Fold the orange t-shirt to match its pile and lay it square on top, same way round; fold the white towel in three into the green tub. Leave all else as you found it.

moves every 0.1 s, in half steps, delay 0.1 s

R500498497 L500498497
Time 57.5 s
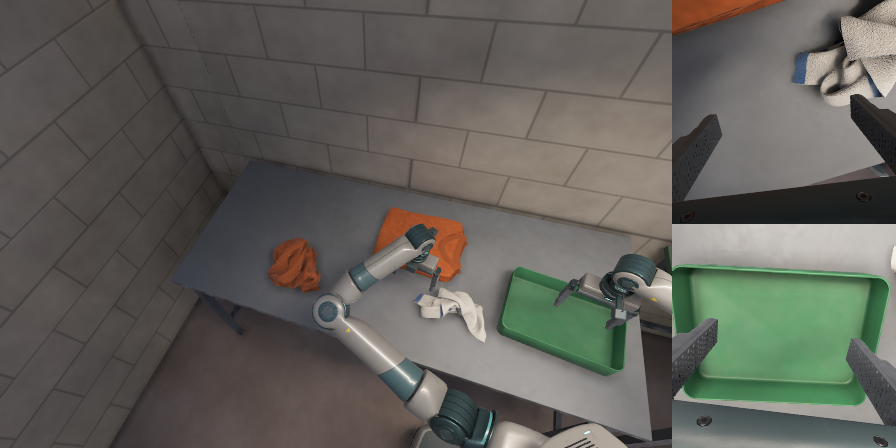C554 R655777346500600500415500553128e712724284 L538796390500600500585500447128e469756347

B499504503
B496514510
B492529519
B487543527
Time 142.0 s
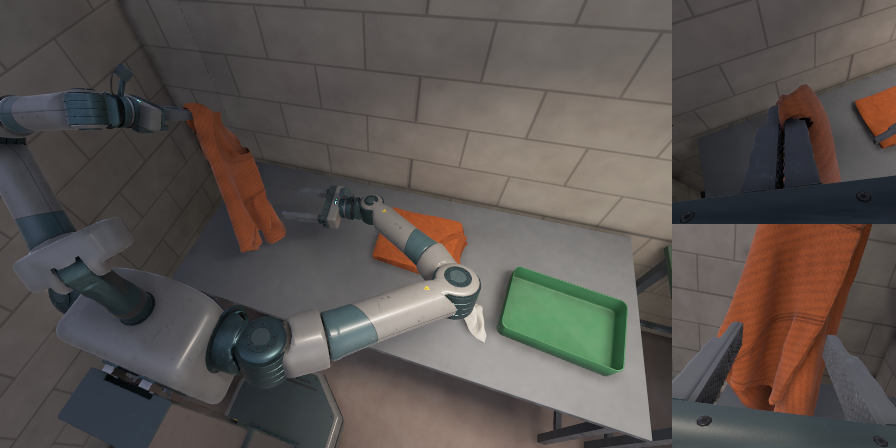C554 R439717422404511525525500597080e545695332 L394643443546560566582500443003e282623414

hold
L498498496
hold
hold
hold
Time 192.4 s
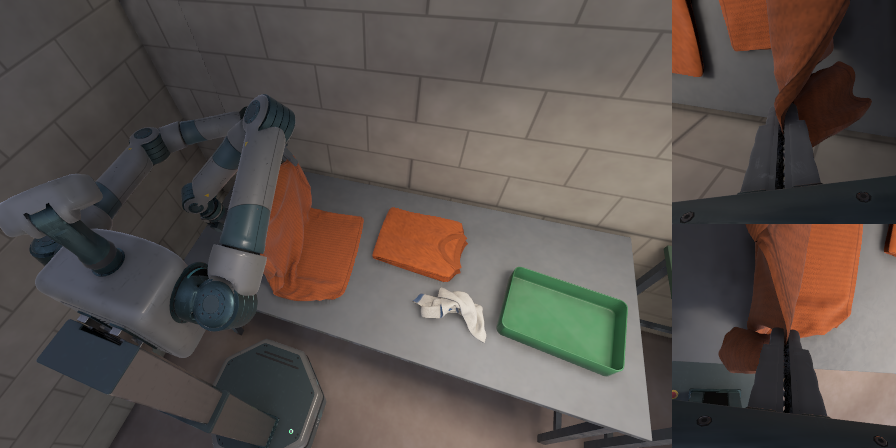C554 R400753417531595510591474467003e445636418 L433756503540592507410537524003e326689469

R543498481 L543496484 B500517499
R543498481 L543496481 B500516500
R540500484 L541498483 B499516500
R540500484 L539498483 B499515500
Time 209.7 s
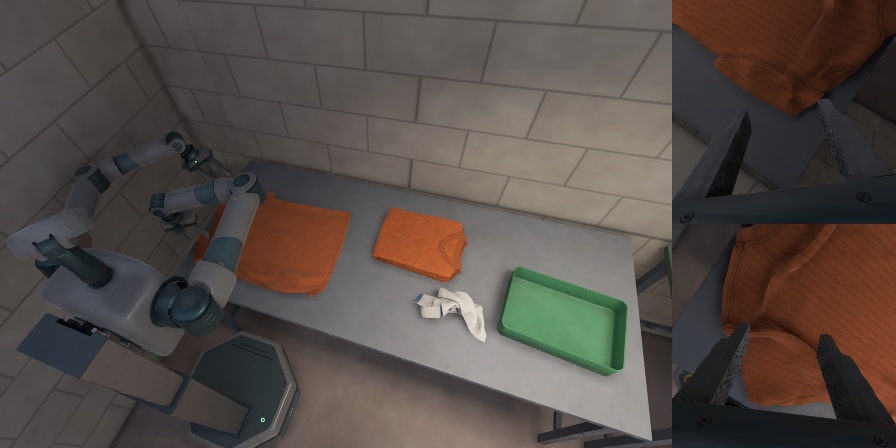C554 R327799453506599511598492520075e409718440 L337794531537592509411538474075e241728478

R597422505496462499507 L494406464489464512507
R595424503496462499500 L494408464491466513500
R591426503494462501506 L495410465491466513506
R590428504496464499500 L495414465492468511500
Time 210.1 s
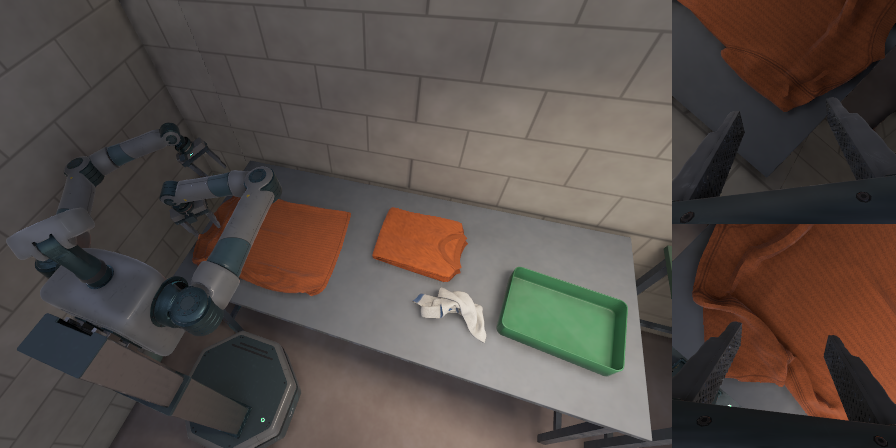C554 R344786454504599509590493542088e424710435 L336778525529595510416530454088e241719479

R587432505496464499506 L494416464490468510506
R587432508496466499500 L494418464490468510500e519444504
R587434508496466499505 L492418463490468510505
R590434507496466499500e576464451 L493420461490468510500
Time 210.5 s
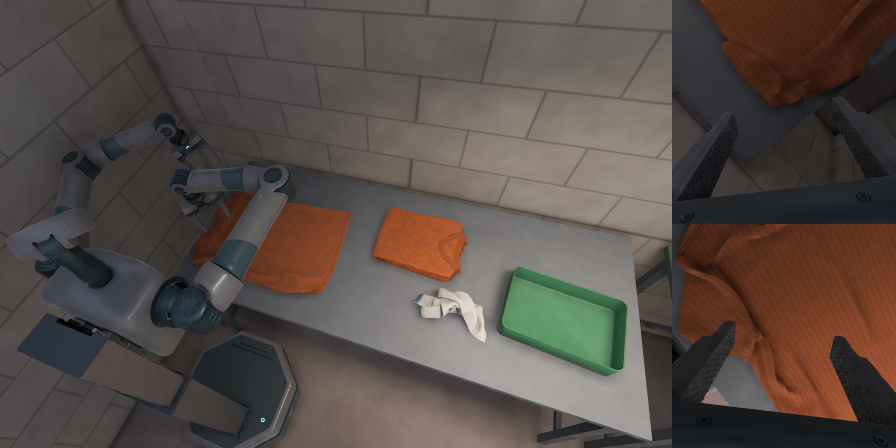C554 R355777455502600508582494556099e437704428 L335768521523597510423524441099e243711479

R595436508496466499506e574470450 L493420458492470511506
R595436508496466499500e570472449 L493420458492470511500
R596438509496466499506e568480448 L491422457492470511506
R597440512496466499500e564480447 L491424457490468510500
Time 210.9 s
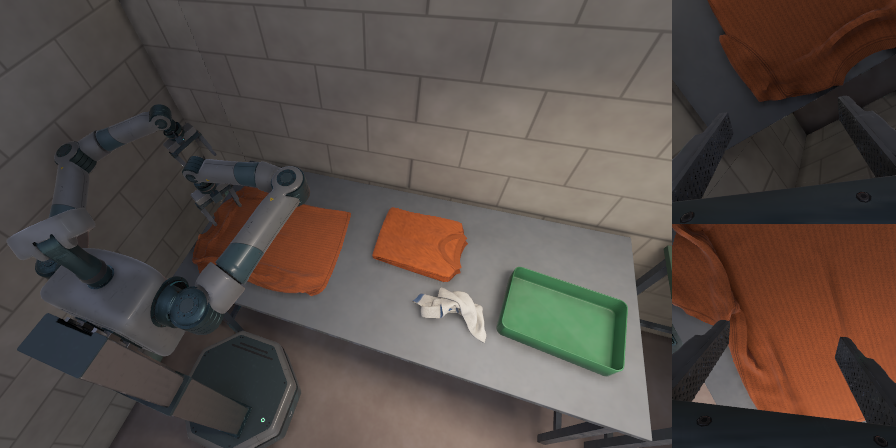C554 R371766457501600506569495572111e448699420 L334754515515599509434516427111e245702479

R598440513496466499505 L491424454490468510505
R600442511496466499500 L491426454490468510500
R601442512496468499506 L492426453490470510506
R602444511496468499500 L490428451490470510500
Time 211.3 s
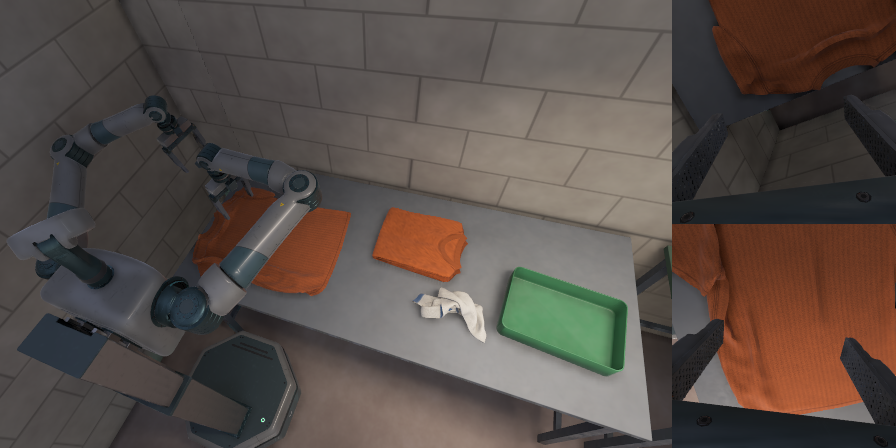C554 R386758459500600503555497583122e457697412 L332743508508599506447510416122e248695478

R603446514496468499504 L490430451492470511504
R597452512496468499500 L491436454492472511500e521446491
R587456512497472500500 L491444457493474510500e516440487
R569466509497478500500 L493454465494480508500e514448488
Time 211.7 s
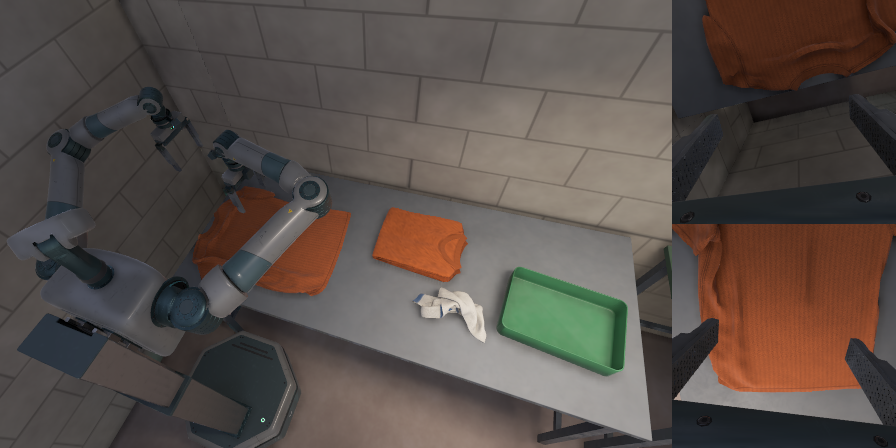C554 R399751461500600501542499591126e464696405 L331734502503600503458504409126e250687477

R553474505498484499500 L494464474495484507500e511464491
R530484502 L495478482
hold
hold
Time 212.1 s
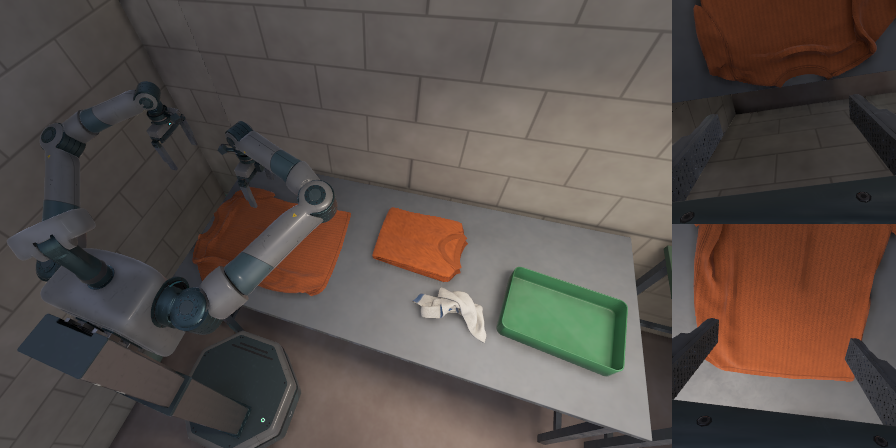C554 R407747462499600500534500594126e466695403 L330729499499600501466501406126e251682475

hold
hold
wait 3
L497500498
R497500498
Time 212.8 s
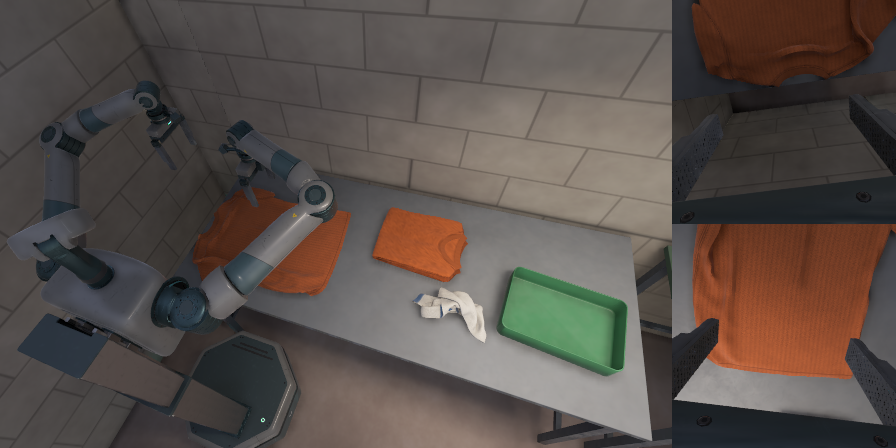C554 R407747463500600500534500594126e466695403 L330729498499600500466500406126e251682475

hold
hold
R500498497 L500498497
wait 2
B498497500
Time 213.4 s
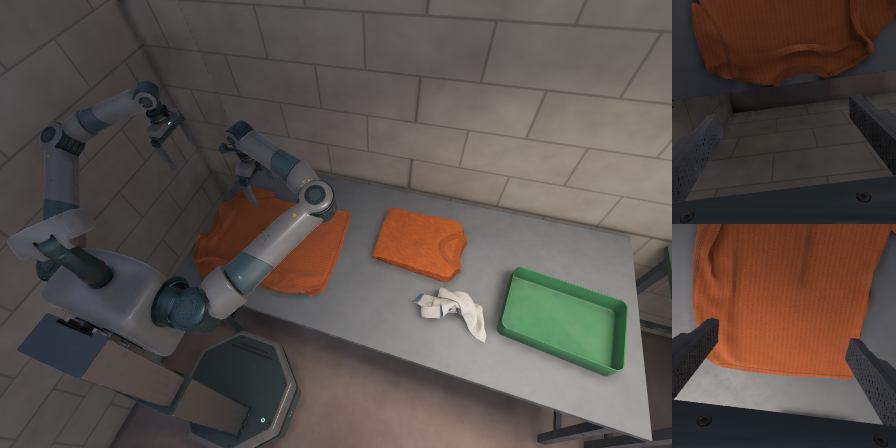C554 R407747463500600500534500594126e466695403 L330729498499600500466500406126e251682475

B492487501
B483473502
B476460503
B471453503
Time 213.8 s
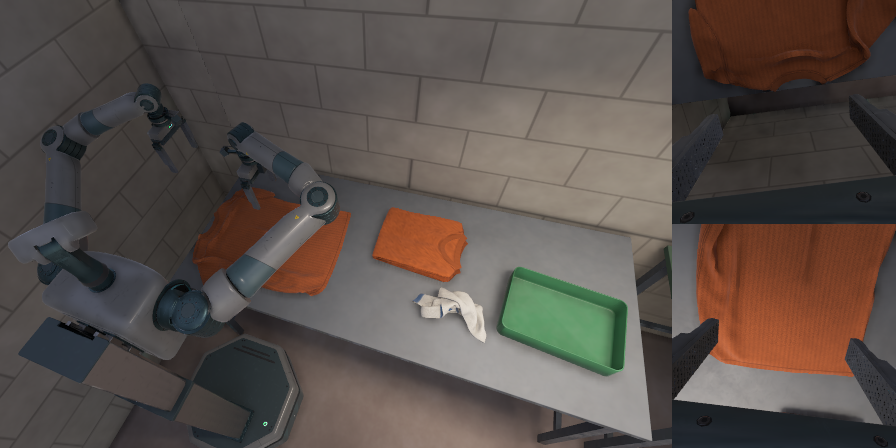C554 R412747456500600500534500594126e473695394 L334730491500600500466500406126e257682467

B470451502
B472455502
B478464502
B486478502
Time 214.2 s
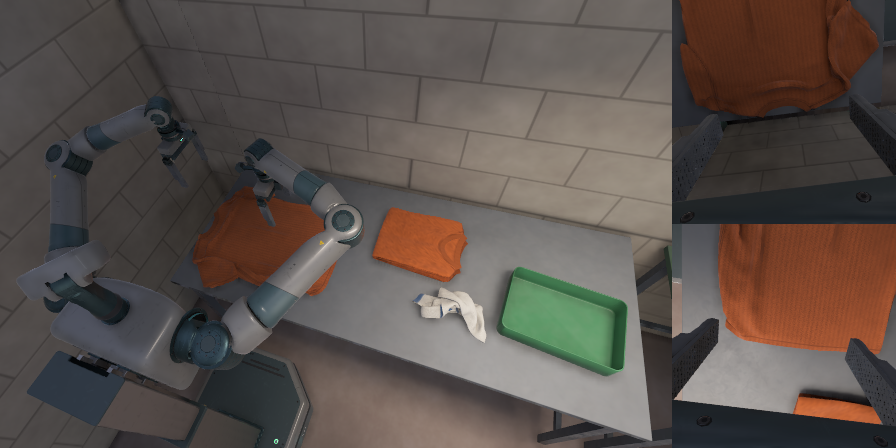C554 R427747437499600501533499594126e485695379 L349729472499600501467500406126e269682449

B495492501
hold
hold
hold
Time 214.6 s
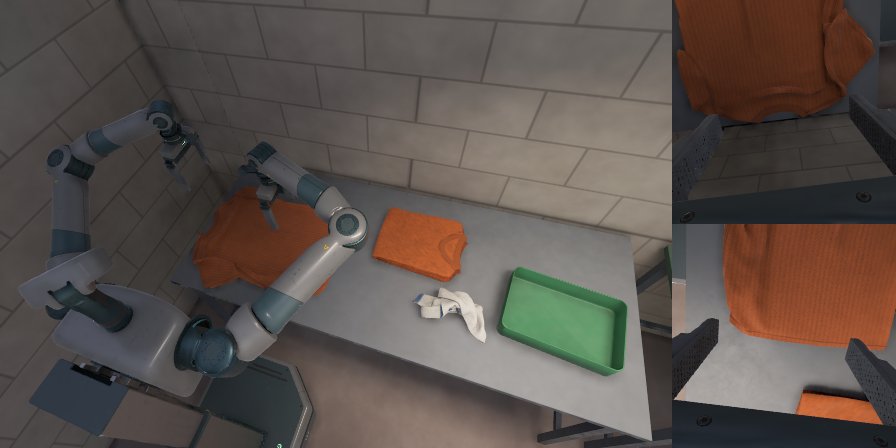C554 R426748438500600500533500594126e486695378 L348730473499600500467500405126e270683447

L505492489500500500500
hold
hold
hold
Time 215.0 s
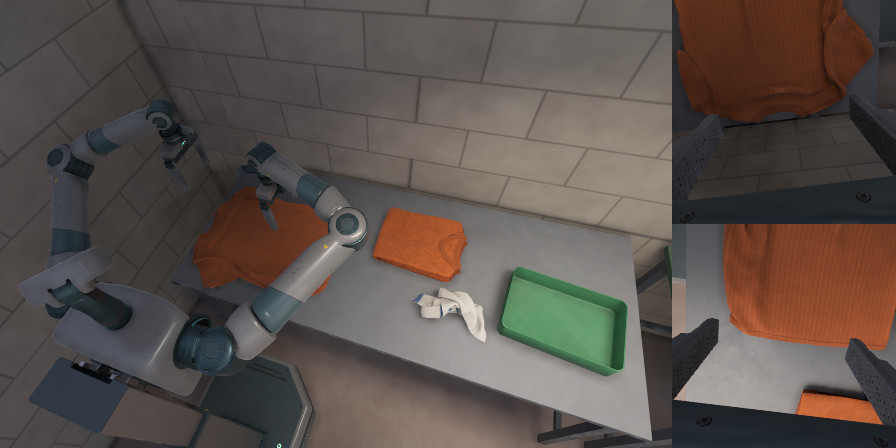C554 R428747436500600500533500594126e487695377 L350729471499600500467500406126e271682447

hold
hold
hold
hold
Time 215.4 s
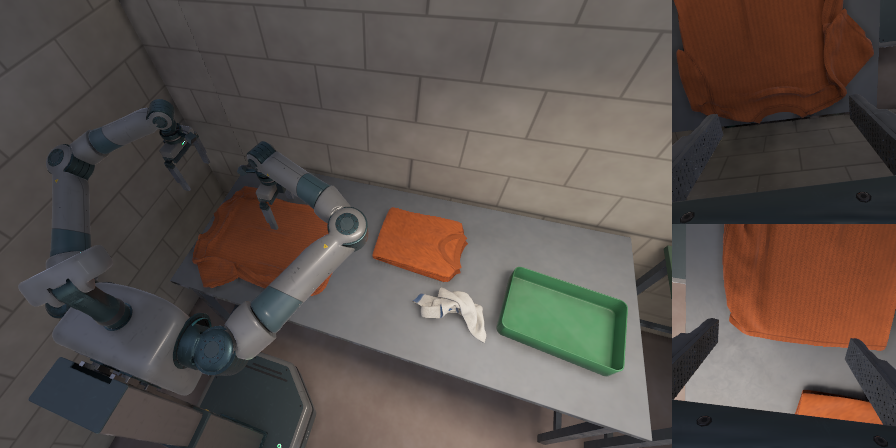C554 R427747437500600500533500594126e487695377 L349729472499600500467500405126e271682447

hold
hold
R500508493 L496510492500504500500
R502518487500500500493 L492522484500506500494
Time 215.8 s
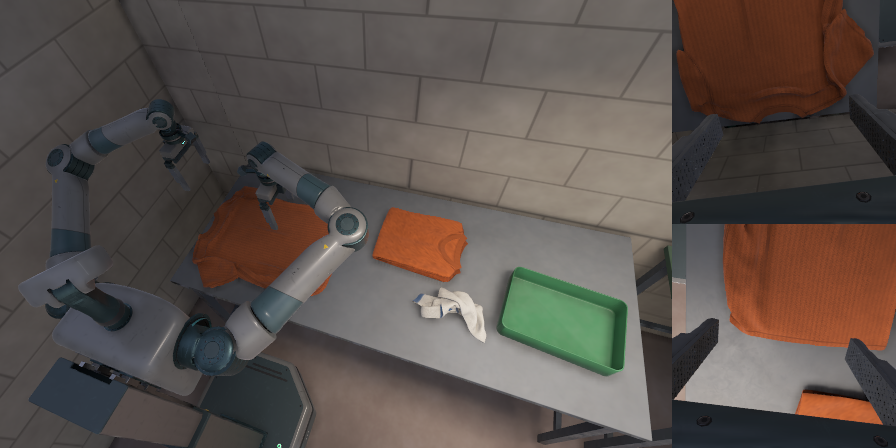C554 R427747436500600500533500594126e487695377 L349729471499600500467500406126e271682447

R504534476 L485544470500512500500
R507548469500500500485 L479562456500518500492
R512564459 L473584444500524500500
R513576453500500500492 L467598435500530500491
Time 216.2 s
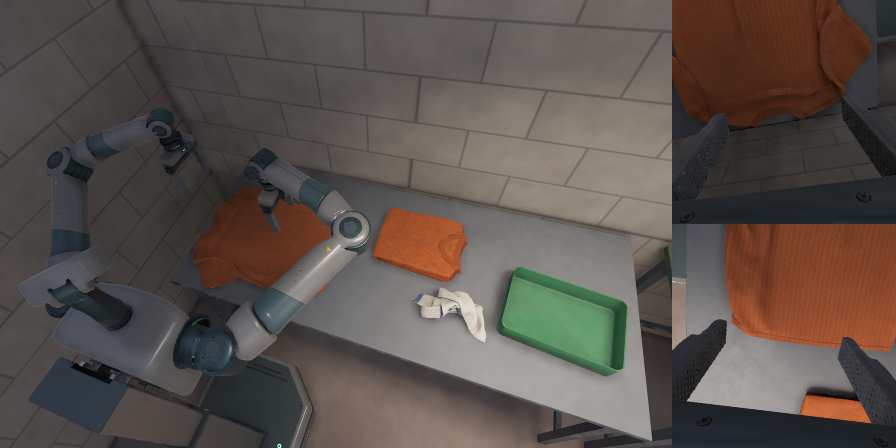C554 R428754433500600500533500594111e490699375 L347738466499600500460500408112e266687448

R515584447 L466608430500532500500e450558499
R514586446500500500492 L464612426498532499492e451560497
R515588444 L464614426498532499500e452560496
R515588444500500500492 L464614426498534499492e455562495
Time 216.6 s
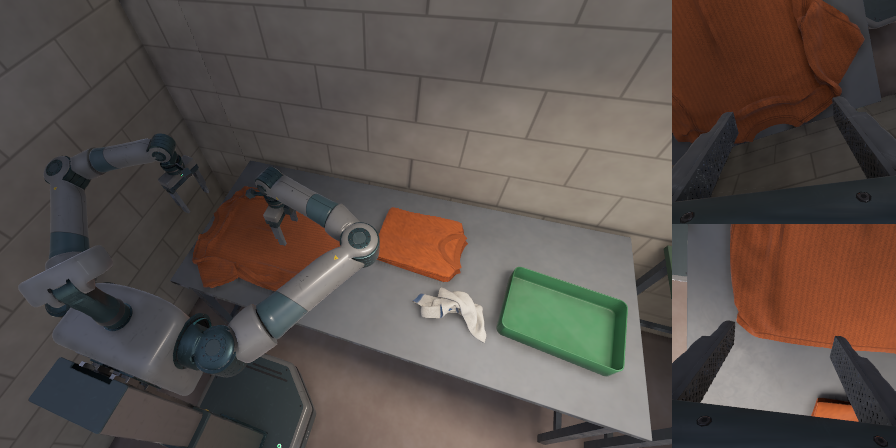C554 R431767425500600500533500594095e495706370 L342755456499600501445500416095e258696447

R515588444 L462614425498534499500
R515588444500502500492 L462614425500534500492
R514588446 L462614425500534500500
R515590444500500500491 L464614426500534500492
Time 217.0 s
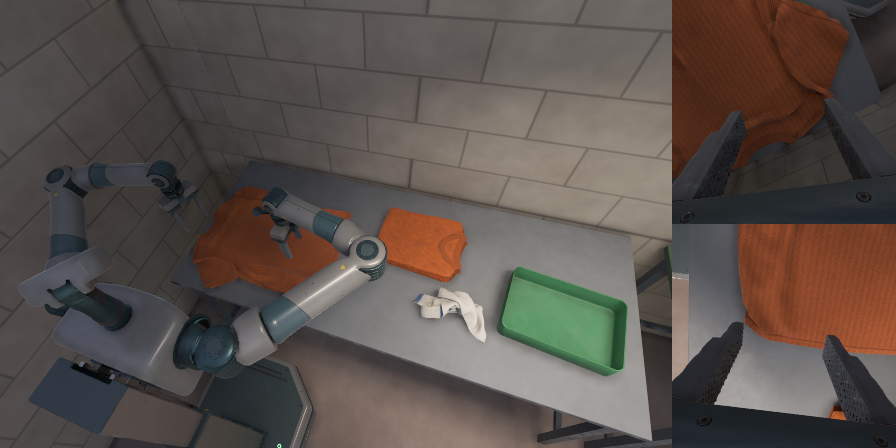C554 R433782416500600500534500594070e499714364 L335774444500600501429500429071e251706446

R515590444e519546462 L464614426500534500500
R515588444500500500492 L464614426498532499492
R515588444 L464614426498532499500
R512588445500500500494 L462614425498532499494
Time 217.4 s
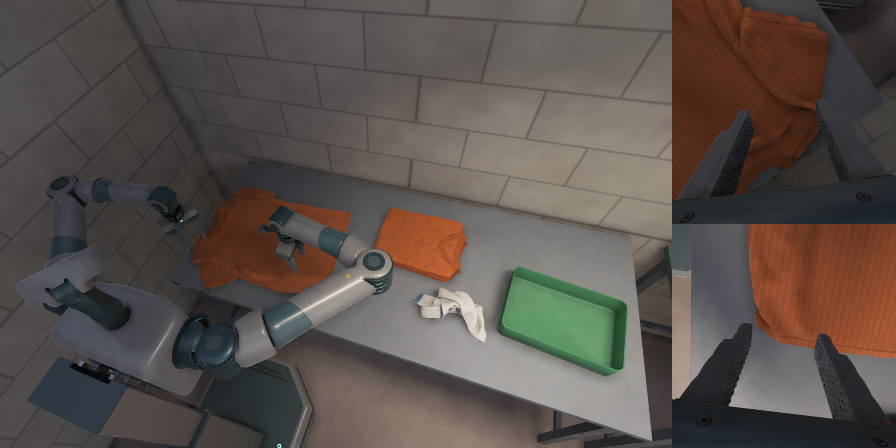C554 R435794409500600500533499594062e503721357 L331790434500600500420500441063e247715444

R512582448 L466604430500530500500
R512572455 L470592438500528500497
R511556464 L476572451500522500500
R507542473 L482554463500516500500
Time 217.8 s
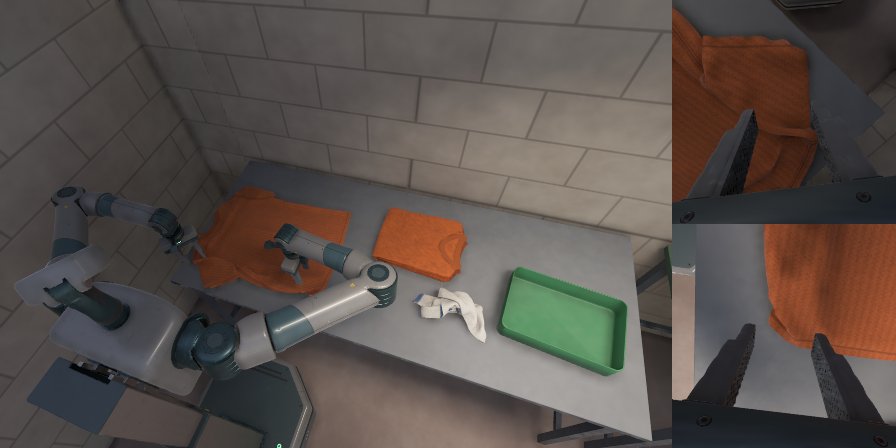C554 R437806402500600500533500594056e505728352 L326805425500600500412500453054e244725442

R503524482 L487532476500510500500
R501512491500502500497
R501504496
L500502497
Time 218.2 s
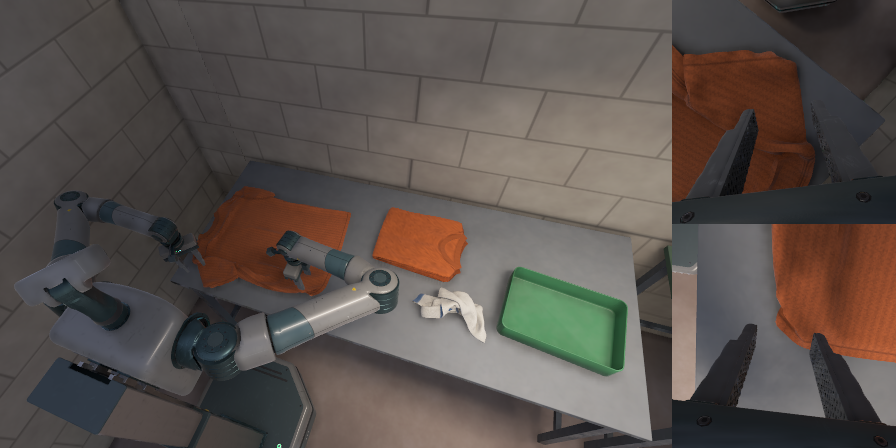C554 R438809400500600500534500594053e505730350 L324809422500600500410500457054e243728442

R500498497500500500500
R500498497
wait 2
R494506501 L497506500
R489516505500500500497 L494514501500500500497
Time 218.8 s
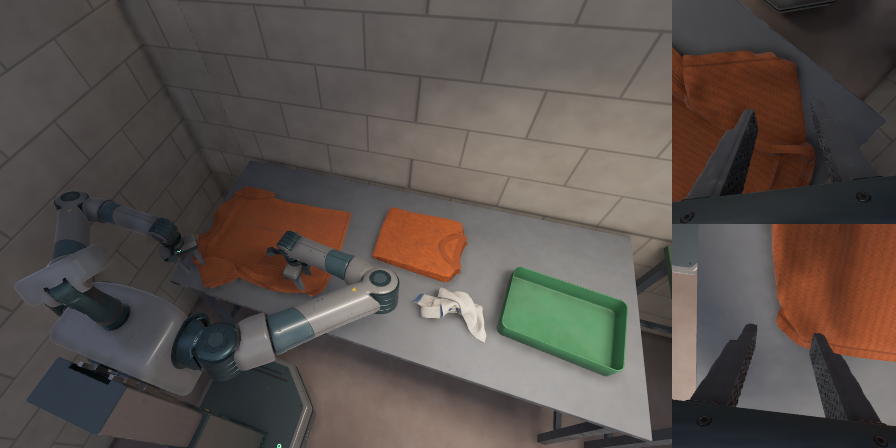C554 R438809400500600500534500594053e505730350 L325810422500600500410500457054e243728442

R479532509 L490530503
R474544513 L489544505
R468558514 L488560506
R468570514500500500496 L488570506500500500495
